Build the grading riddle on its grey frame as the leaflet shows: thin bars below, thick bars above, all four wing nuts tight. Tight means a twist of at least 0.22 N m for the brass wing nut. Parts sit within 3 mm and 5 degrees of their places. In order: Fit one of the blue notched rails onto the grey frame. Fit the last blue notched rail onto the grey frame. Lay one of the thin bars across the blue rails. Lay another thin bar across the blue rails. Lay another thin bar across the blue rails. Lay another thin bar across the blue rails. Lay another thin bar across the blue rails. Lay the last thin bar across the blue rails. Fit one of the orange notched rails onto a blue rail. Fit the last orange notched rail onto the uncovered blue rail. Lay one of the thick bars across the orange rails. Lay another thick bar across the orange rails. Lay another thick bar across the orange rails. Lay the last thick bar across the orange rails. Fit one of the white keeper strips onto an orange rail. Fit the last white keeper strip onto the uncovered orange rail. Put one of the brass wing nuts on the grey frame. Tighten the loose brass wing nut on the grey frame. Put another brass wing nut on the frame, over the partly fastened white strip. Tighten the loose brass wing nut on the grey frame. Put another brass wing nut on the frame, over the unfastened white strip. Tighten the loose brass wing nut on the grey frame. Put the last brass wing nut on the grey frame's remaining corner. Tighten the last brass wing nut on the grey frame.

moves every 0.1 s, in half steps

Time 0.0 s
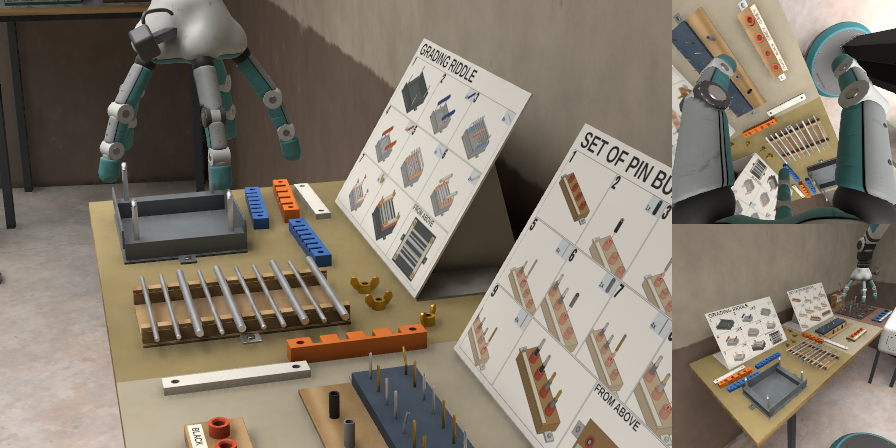C520 R464572505500600500464500593158t500410647i585472647m553573647r447573647l415472647e391444536

R498498500
Ri502499499l498499499
Ri510497495l490497495
Ri519494489l481494489
Ri518494489l482494489
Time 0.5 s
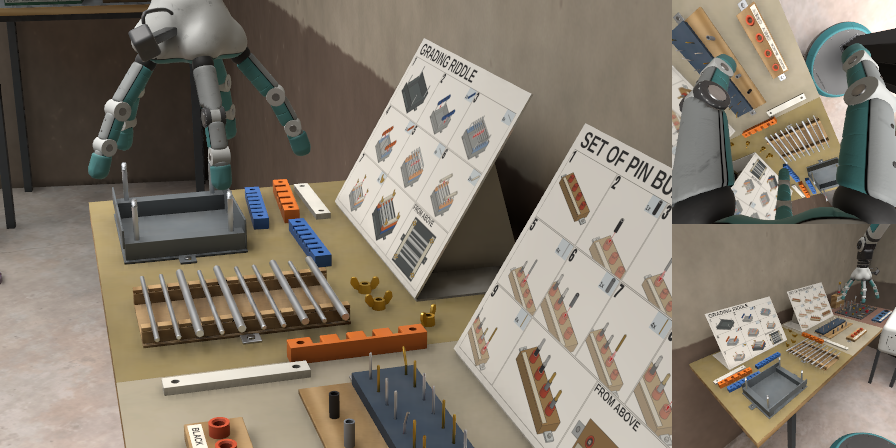C520 R463572505500600500464500593158t500410647i598468640m553573647r447573647l402468640e391444536

Ri516495489l484495489
Ri511496491l489496491
Ri507498494l493498494
hold
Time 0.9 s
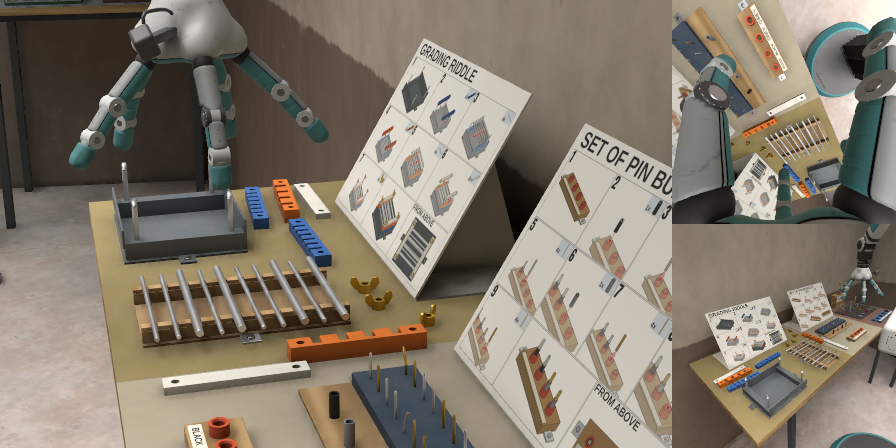C520 R463572505500600500464500593158t500410647i612464630m553573647r447573647l388464630e391444536

hold
B497504500
B491513500
B484524500
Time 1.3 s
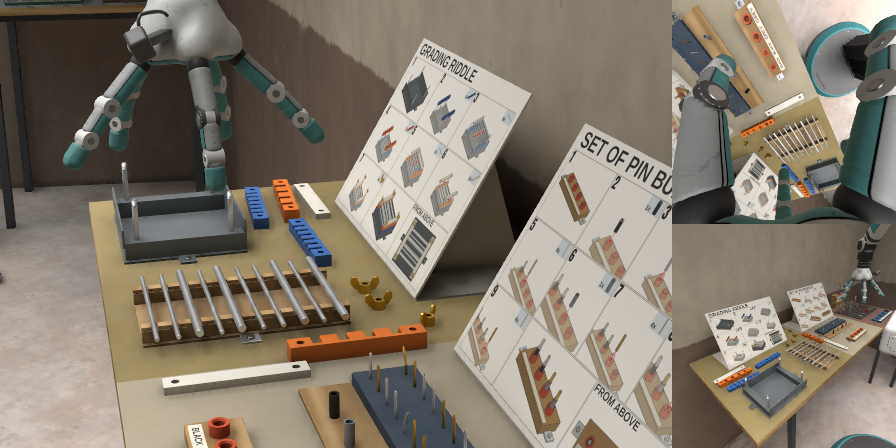C520 R461572507499600500464500593158t500410647i612464629m553573647r447573647l388464629e389444538

B480530500
B480530500
B485522500
B493510500
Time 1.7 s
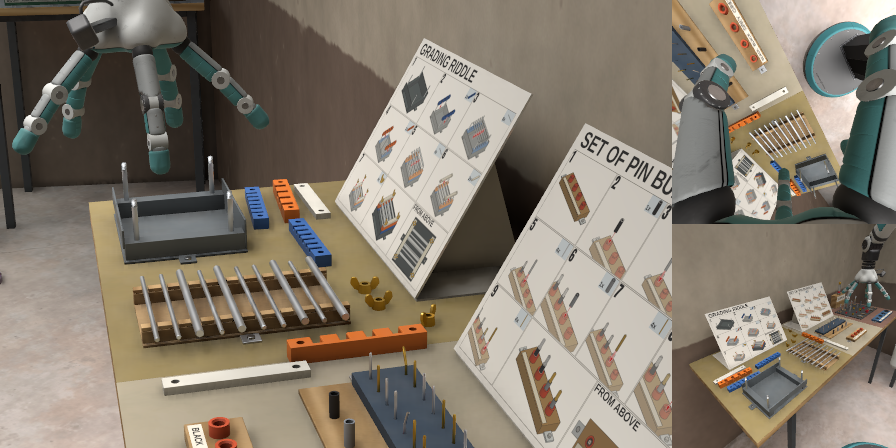C520 R448571516500600500464500593158t500410647i612464629m553573647r447573647l388464629e378444546

hold
hold
hold
hold
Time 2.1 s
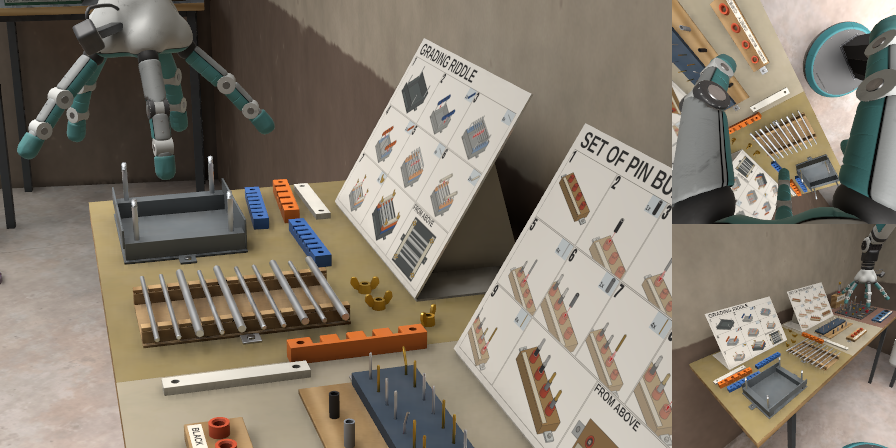C520 R450572515500600500464500593158t500410647i612464629m553573647r447573647l388464629e377444546

hold
hold
hold
hold
R503504512500496500500t500504500m498497500r502497500
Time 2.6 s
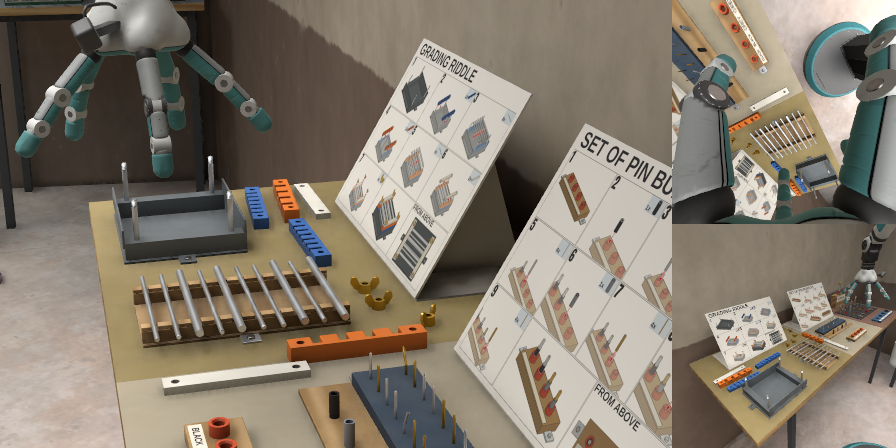C520 R449572515500600500464500593158t500410647i612464629m553573647r447573647l388464629e377444546

R507512529500490500500t500507500m496494500r504494500
R513522551500482500500t500510500m495492500r505492500
R520530570500476500500t500510500m494492500r506492500
R524538587500470500500t500508500m494492500r506492500
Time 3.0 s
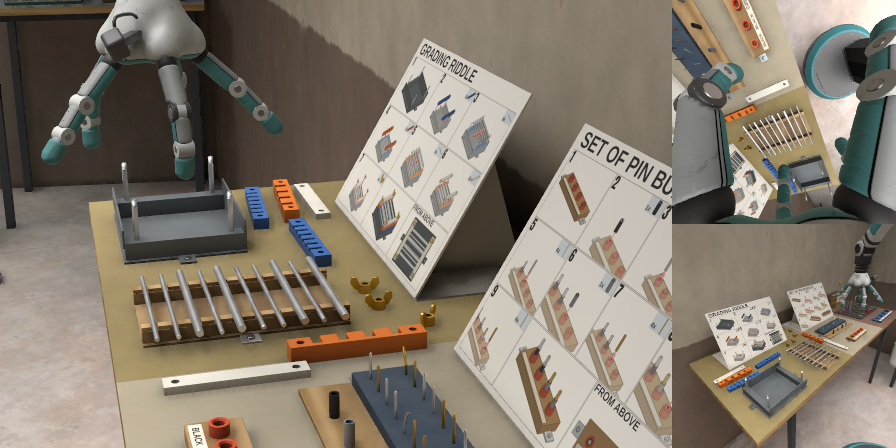C520 R452576525500600500453500588142t500421647i612464629m547564647r453564647l388464629e381445548

R527542597500466500500t500506500m494492500r506492500
R527544599500466498500t500505500m494491500r506491500
R527544599502466498500t500506500m494491500r506491500
R527544599502466500500t500507500m493491500r507491500
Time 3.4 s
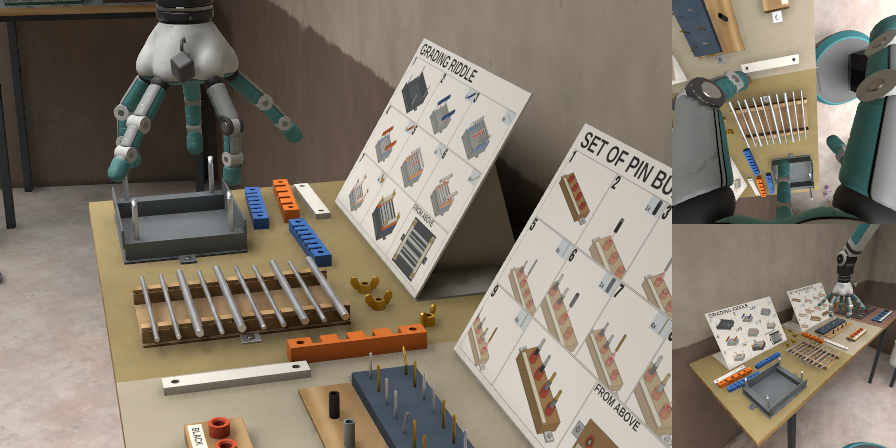C520 R459586546500600499433500574120t500429647i612464629m539554647r461553647l388464629e389449554

R529544599502464500500t500507500m493491500r507491500
R527544599502464498500t500508500m493491500r507491500
R527544599502466498500t500508500m493491500r507491500
R527542599502466498500t500508500m493491500r507491500
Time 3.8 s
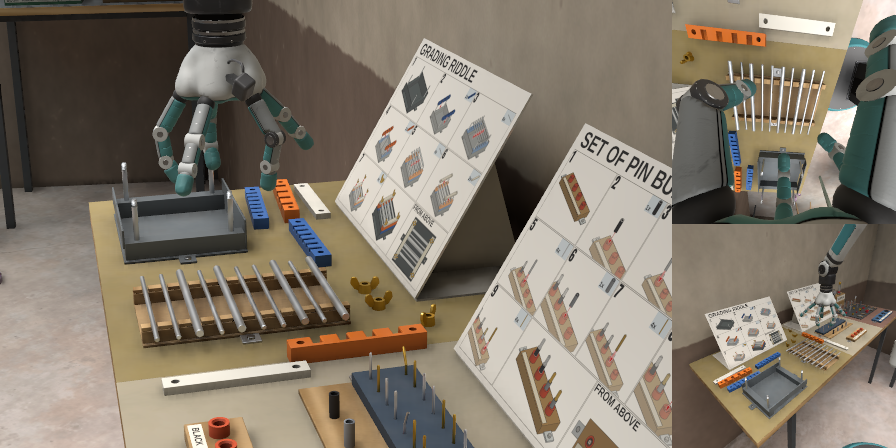C520 R464594564499600499417500556098t500438647i612464629m532544647r468544647l388464629e399455563

R527544599502466498500t500508500m493491500r507491500
R529544597502466498500t500509500m493491500r507491500
R529544597500466500500t500510500m493490500r507490500
R527542599500466500500t500510500m493490500r507490500
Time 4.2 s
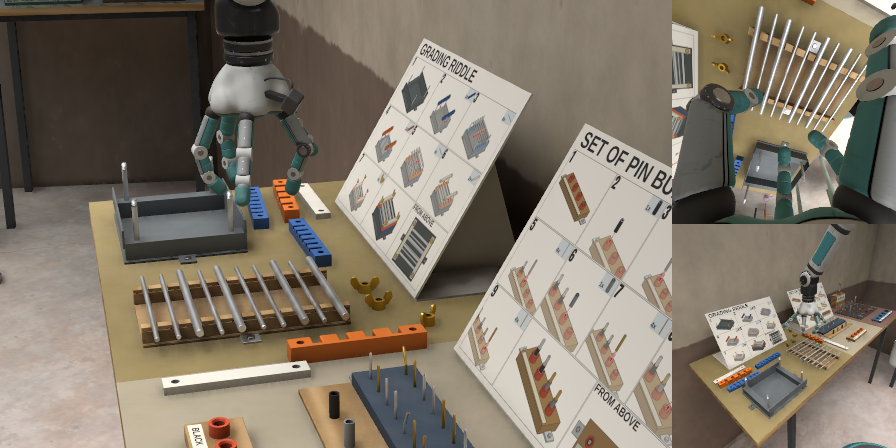C520 R471605588499600499405500531070t500450647i612464629m523532647r477532647l388464629e408464574

R527542599502466498500t500510500m493490500r507490500
R527542597502464498500t500511499m496495499r504495499
R529544597502464498500t500511499m496495499r504495499
R529544597502466500500t500511500m497496500r503496500
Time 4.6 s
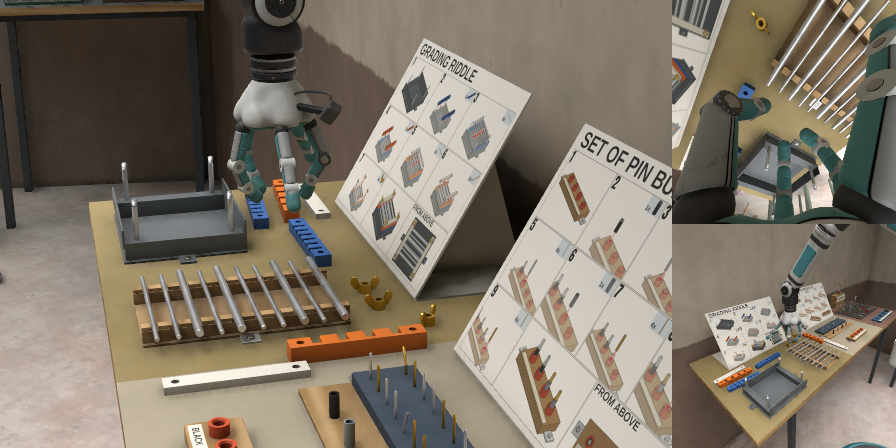C520 R478615610500600499400500505046t500464646i612464629m517523647r483523647l388464629e414476586

R527544597502466500500t500511500m498497500r502497500
R526540591502468498500t500503499m498496499r502496499
R525538583502470498500t500513494i496501503m492489494r508489494l504501503
R518540562502478498500t500502500i501500500m501500500r499500500l499500500
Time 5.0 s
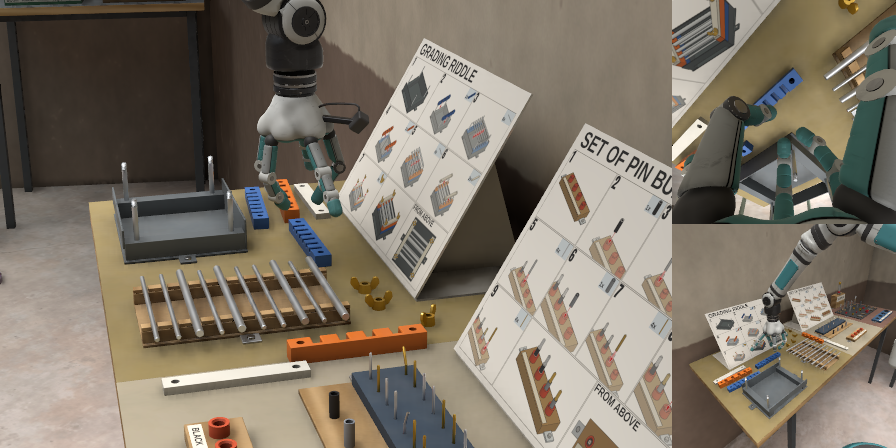C520 R484624630499600499402499481030t500474645i612464630m513517645r487517645l388464630e419490596

R512542541502486498500t500504499i500500501m498497499r502497499l500500501
R506534519t500510496i497501503m495493496r505493496l503501503
R502522504500498500500t500498502i500500499m502504502r498504502l500500499
R498508498i502499498l498499498
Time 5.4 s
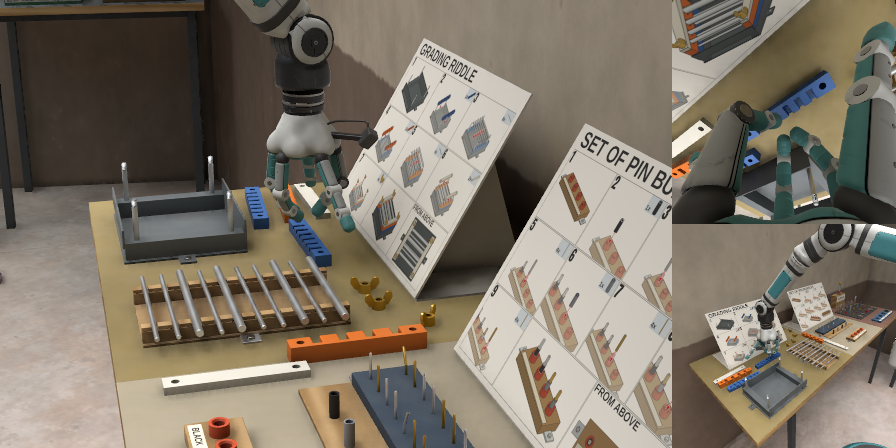C520 R486632636500600499403499474017t500482643i608465633m509513643r491513643l392465633e420499600

R498502498i504499496l496499496
R498498498502500498500
Ri503499497m501501500r499501500l497499497
Ri502499498l498499498
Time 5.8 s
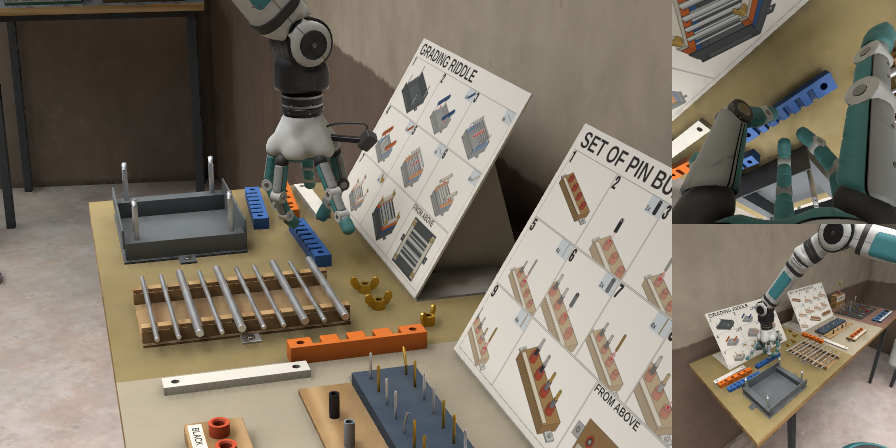C520 R485632636500600500403500474033t500475647i609465632m514520647r486520647l391465632e420499600

R500498496
Ri504499496l496499496
hold
R499496494
hold
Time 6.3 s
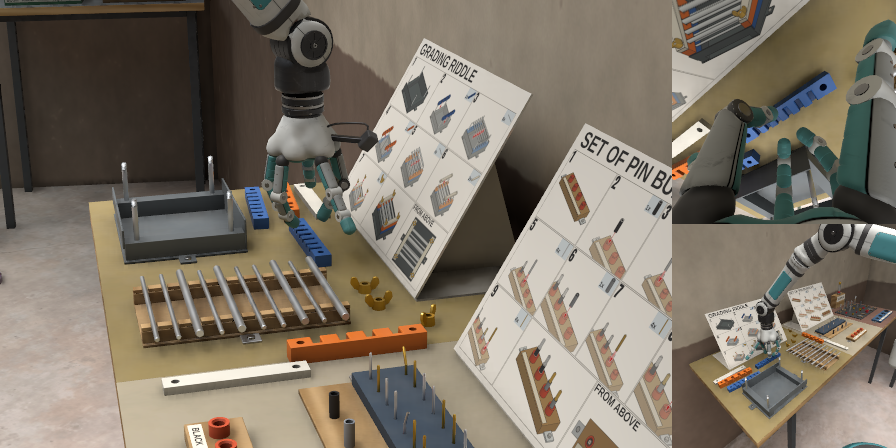C520 R485632636500600500403500474034t500475647i610464631m514520646r486520646l389464631e420499600

hold
hold
R500508500
R502518502500498500500
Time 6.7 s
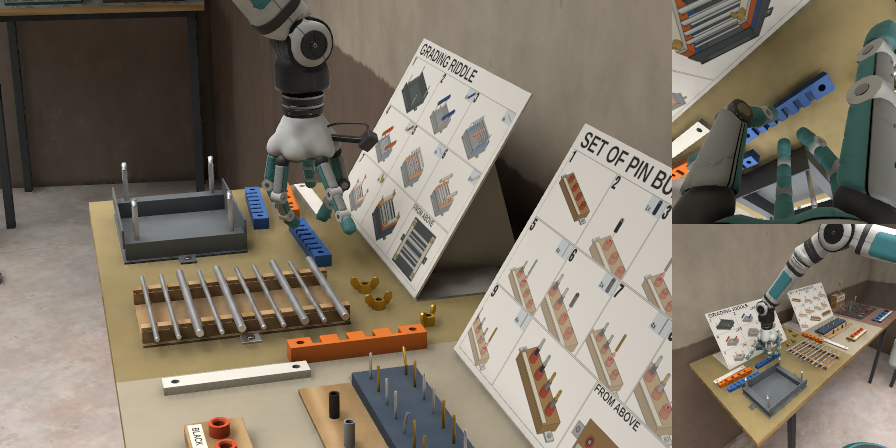C520 R486633636500600500403500474034t500475647i611464631m514520646r486520646l389464631e421500600

R502524502
R502522502
R500522500500500500500
R498520498
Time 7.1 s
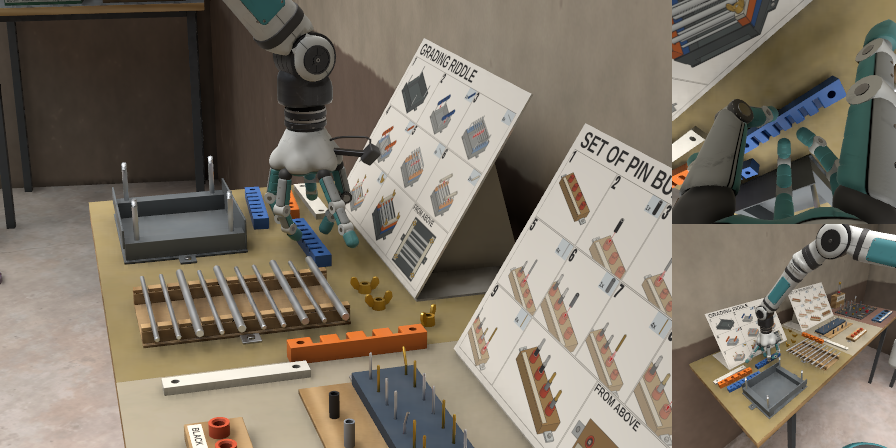C520 R486638637500600500404500473034t500475647i611464631m514520646r486520646l389464631e422505601

R498518496
R500512498
R500506498
hold
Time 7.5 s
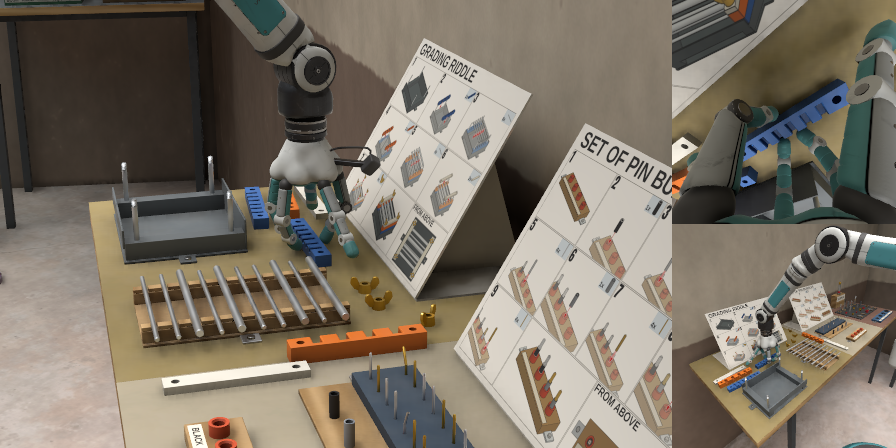C520 R486641636500600500404500473034t500475647i611464631m514520646r486520646l389464631e422507601

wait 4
R496498498
hold
hold
hold
Rt500504500i502499498m498497500r502497500l498499498
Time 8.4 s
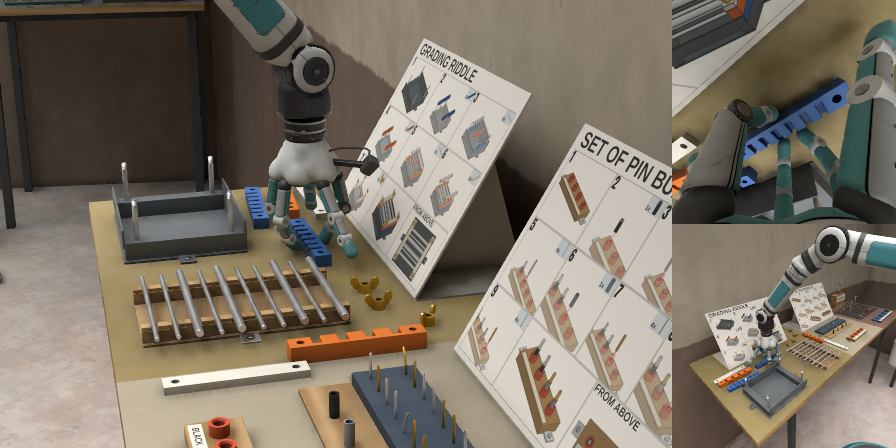C520 R486641636500600500404500473034t500475647i611464631m514520646r486520646l389464631e422507601

Rt500505500m497496500r503496500
Rt500505500
Rt500505500m497496500r503496500
Rt500501500m497496500r503496500
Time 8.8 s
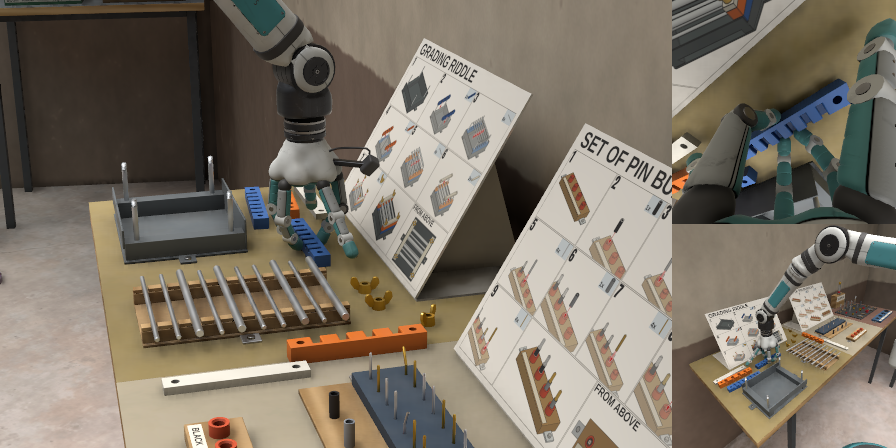C520 R486641636500600500404500473025t500480648i611464631m512517647r488517647l389464631e422507601

Rt500505497m498497498r502497498
Rt500512493i499500501m494491494r506492494l501500501
Rt500520488i496501503m491487490r509487490l504501503
R500492498t500520488i494502505m491485490r509485490l507502505
R500484498i494502505r508486491l506502505
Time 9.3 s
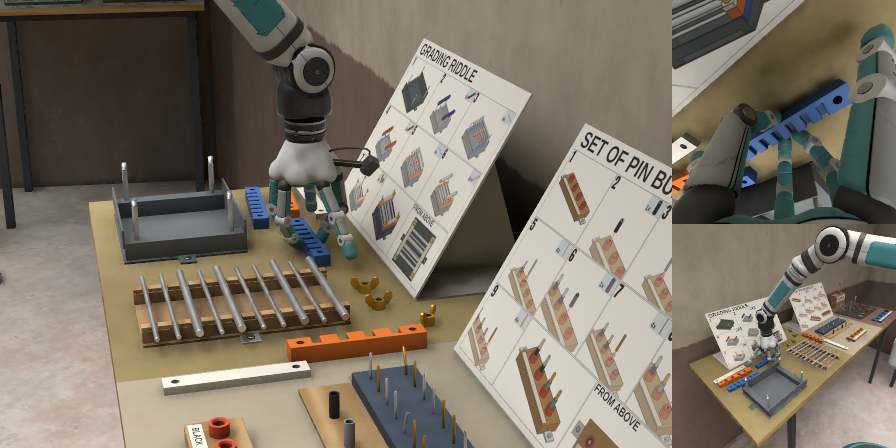C520 R486641636500600500404500473021t500481646i607465634m510515646r490515645l393465634e422507601

R498472498i494502505l506502505
R498458498i494502505l506502504
R500436500r507486492l506502504
R498416498
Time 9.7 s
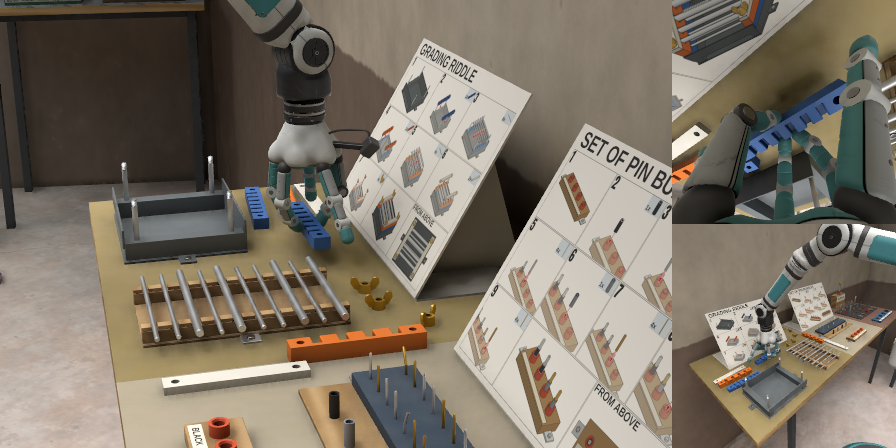C520 R486633637500600500404500473021t500481646i601467640m510515646r490515645l401468640e421500600

R494400497500506500500m493486491l506502503
R484394495500516500500
R467414493500534502500m493485491l505502503
R445452491500556502500l505502503
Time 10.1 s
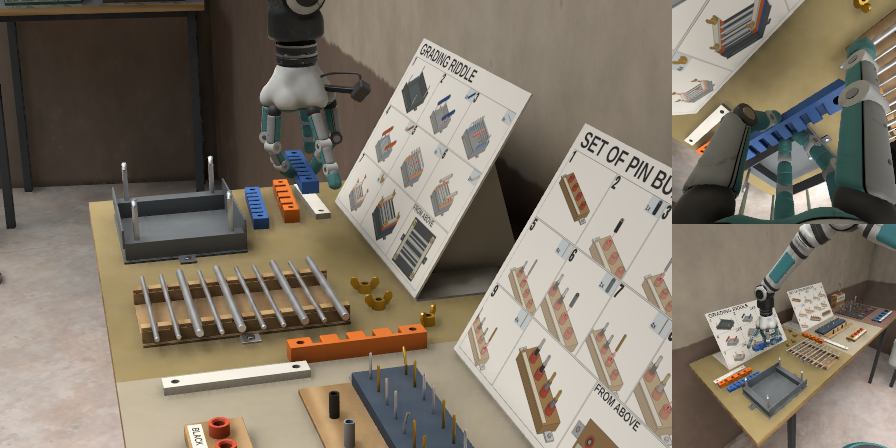C520 R483613636500600500401500486021t500481646i600468640m510515645r490515646l406470643e414484598

R431484490500570500500
R427496489500574500500r506485492
R427498489500576502500
R427498489500576502500
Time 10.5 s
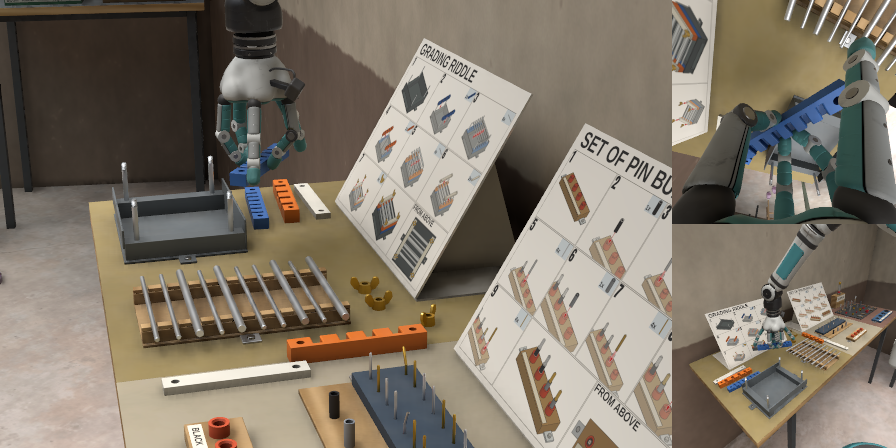C520 R468611634500600500408500539021t500481646i600468640m510515645r490515646l410471645e408474597

R427496489500576500500
R427496489500576500500m494485491r506485491
R429498487500574502500
R433498488500570502500
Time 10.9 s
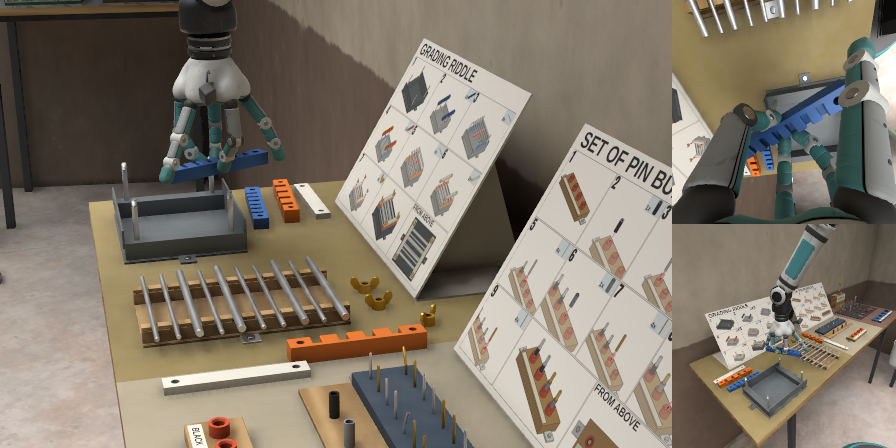C520 R452611633500600500442500582020t500481646i600468640m510515645r490515646l410471645e401467597

R443504491500560500500
R455516492500546500500
R470524493500530502500
R486522495500514502500
